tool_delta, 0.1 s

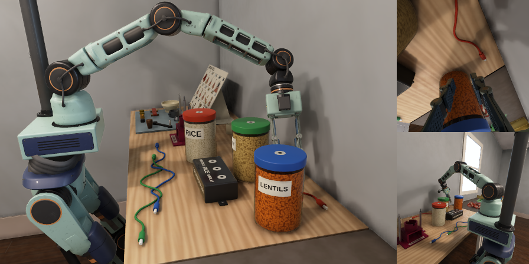R 238 358 815, 2 89 -46, 98 -10 -16, 38. Base. Camera 487, -1 32 95, 100 4 0

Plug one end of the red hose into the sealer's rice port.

R513539535489491484500 B500500500
